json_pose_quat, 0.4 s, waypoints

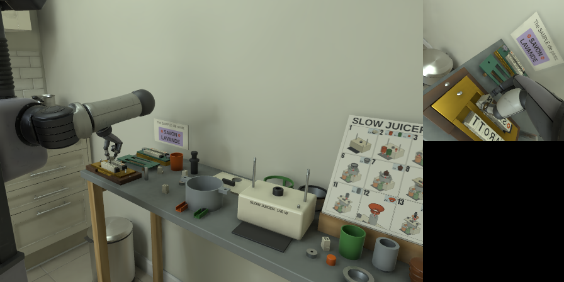R 485 -2 899, -17 5 -98, 91 -37 -18, 6, tips 15 26 104, 13 51 105, 6 38 53, -8 36 47. Base. Camera -530 -792 1331, 91 30 -28, 32 -95 2
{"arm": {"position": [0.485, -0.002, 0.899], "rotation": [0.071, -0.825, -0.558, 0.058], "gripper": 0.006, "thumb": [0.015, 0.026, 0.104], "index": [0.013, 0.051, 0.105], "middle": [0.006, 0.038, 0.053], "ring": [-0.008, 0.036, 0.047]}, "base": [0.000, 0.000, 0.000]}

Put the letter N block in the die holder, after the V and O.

{"arm": {"position": [0.485, -0.004, 0.895], "rotation": [0.069, -0.827, -0.555, 0.059], "gripper": 0.000, "thumb": [0.015, 0.038, 0.101], "index": [0.015, 0.040, 0.101], "middle": [0.006, 0.037, 0.053], "ring": [-0.008, 0.034, 0.048]}}
